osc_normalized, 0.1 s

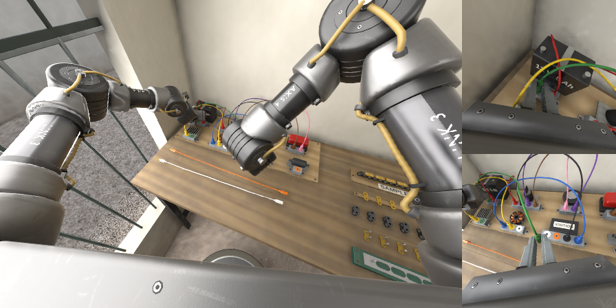R 516 -16 137, 73 10 -67, 13 -99 0, 11. L 770 241 65, 74 6 -67, 8 -100 -1, 11. Base. Camera 126 7 577, 62 5 -78, 8 -100 0

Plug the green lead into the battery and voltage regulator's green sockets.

[0.000, 0.000, 0.000, 0.000, 0.000, 0.000, 0.99, 0.001, 0.001, -0.016, 0.000, 0.000, 0.000, 1.00, 0.000, 0.000, 0.000]
